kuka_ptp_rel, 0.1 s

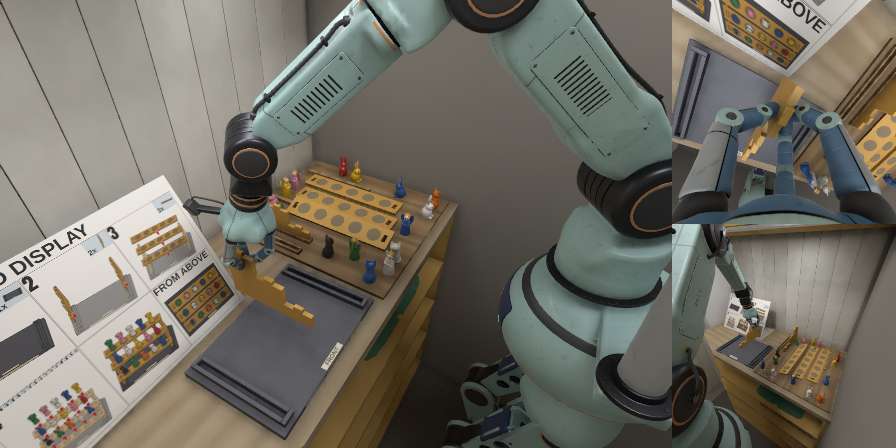R joints -29 36 91 -15 37 130, 532 269 147, 23 0 -97, 0 -100 0, 3, tips 0 -14 146, 5 5 145, -5 5 144. Torso joints 309. Base. Camera 118 630 643, 40 -67 -62, -86 -51 0

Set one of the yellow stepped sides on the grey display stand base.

PTP_REL {A1 -2.03, A2 0.95, A3 -2.04, A4 0.30, A5 1.62, A6 1.13}
GRIP(24.0)
